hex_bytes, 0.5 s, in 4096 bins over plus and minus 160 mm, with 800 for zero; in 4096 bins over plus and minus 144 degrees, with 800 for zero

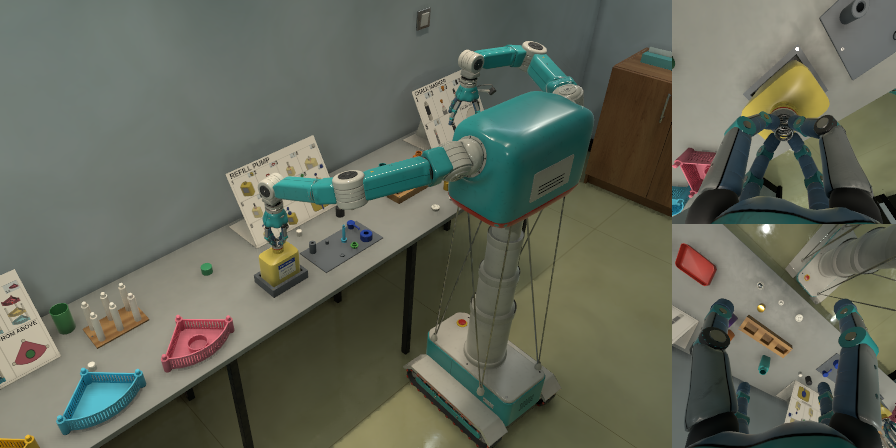R 451 1014 2010, -1 100 -1, -80 -1 -60, 126, tips 0 -73 123, 72 0 123, 0 72 123, -72 0 123. L -231 1217 1551, -1 100 0, 67 1 74, 17, tips 0 15 123, 15 0 123, 0 -15 123, -15 0 123. Base. Camera 1396, -2 60 80, 100 3 0

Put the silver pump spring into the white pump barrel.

8008008008008008000008008008008008008008008008008008008008077FE842800800800FB680080F8098137F38038007F08047ED7F3804800800800
